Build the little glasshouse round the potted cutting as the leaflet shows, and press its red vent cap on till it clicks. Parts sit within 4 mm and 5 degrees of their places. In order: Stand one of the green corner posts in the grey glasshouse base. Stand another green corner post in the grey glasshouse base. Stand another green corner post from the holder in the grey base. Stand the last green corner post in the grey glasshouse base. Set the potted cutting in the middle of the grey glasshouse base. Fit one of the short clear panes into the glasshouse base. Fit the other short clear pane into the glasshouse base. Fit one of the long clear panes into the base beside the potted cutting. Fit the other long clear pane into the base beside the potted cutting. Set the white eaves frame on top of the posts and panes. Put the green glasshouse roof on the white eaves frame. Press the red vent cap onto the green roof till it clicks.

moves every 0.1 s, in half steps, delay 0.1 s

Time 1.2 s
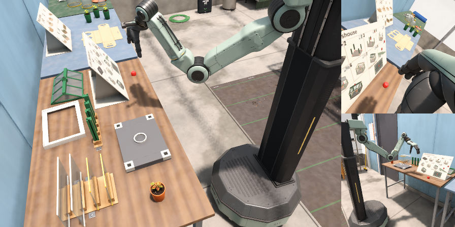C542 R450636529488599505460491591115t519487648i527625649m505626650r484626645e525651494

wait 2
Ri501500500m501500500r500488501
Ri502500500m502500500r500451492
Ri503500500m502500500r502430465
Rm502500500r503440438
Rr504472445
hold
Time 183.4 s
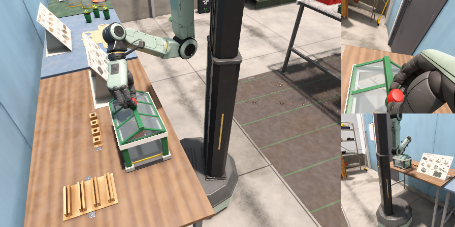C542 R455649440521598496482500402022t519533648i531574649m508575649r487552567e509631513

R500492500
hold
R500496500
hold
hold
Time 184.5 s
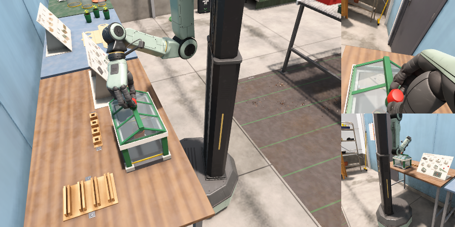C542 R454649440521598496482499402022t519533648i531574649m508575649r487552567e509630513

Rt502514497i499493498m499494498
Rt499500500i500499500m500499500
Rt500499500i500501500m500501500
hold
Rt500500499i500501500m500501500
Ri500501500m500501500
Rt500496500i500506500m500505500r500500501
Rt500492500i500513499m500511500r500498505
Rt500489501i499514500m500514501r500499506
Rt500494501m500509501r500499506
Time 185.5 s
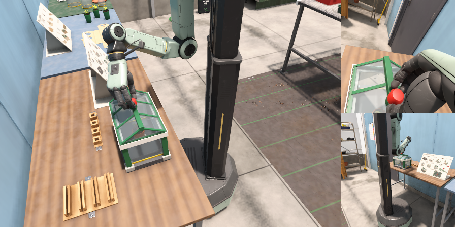C542 R454649440522598496482500402035t519527648i532581650m508582649r487551569e509631514

Rr500499506
Rr500499505
R500492500r500498505
R500480500
R500466500
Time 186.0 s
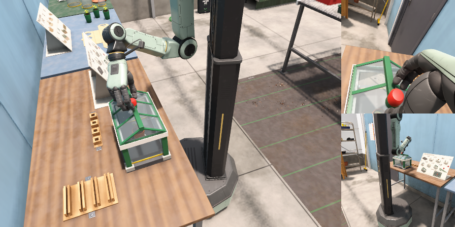C542 R455648440522598496482500402051t519521649i531591650m508591650r487549578e509631513

R500454500
R500450500
R500452500
R500458500
R500468500500500498500
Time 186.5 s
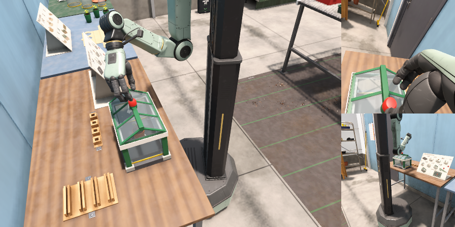C542 R455637440521598496482499402051t519521649i531591650m508591650r487548580e503631510

R500478500
hold
hold
hold
hold
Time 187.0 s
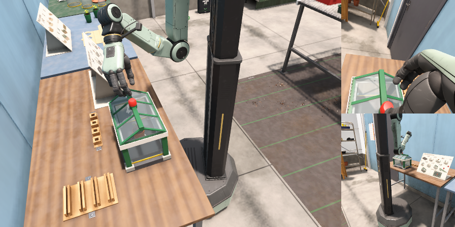C542 R455632440522597495482499402051t519521649i531591650m508591650r487548580e500631508

hold
hold
hold
hold
hold
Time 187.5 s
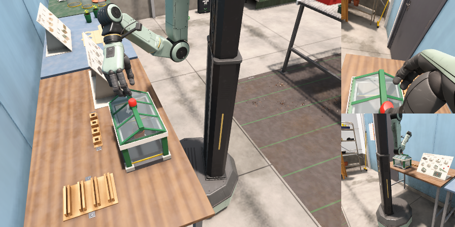C542 R455632440522597495482499402051t519521649i531591650m508591650r487548580e500631508

hold
hold
hold
hold
hold
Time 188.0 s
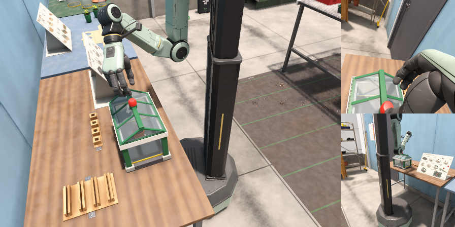C542 R455632440522597495482499402051t519521649i531591650m508591650r487548580e500631508

done
